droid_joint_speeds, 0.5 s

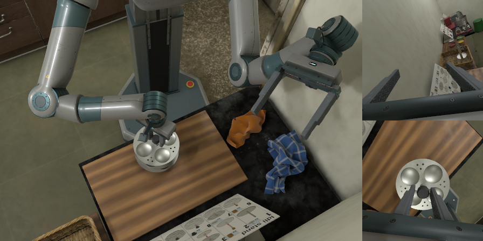R joints 46 36 -63 118 -122 104 120, 492 -172 163, 0 -1 -100, -77 -64 0, 41. L joints 56 -13 19 111 42 -113 127, 707 78 599, 56 -77 -29, -81 -44 -40, 128. Torso joints 884. Camera 973 -291 1355, -40 17 -90, 31 95 4

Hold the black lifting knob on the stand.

[0.27, 0.08, -0.37, 0.01, 0.13, -0.25, -1.99, 0.68, 0.00, 0.00, 0.00, 0.00, 0.00, 0.00, 0.00, 0.00, -0.001]
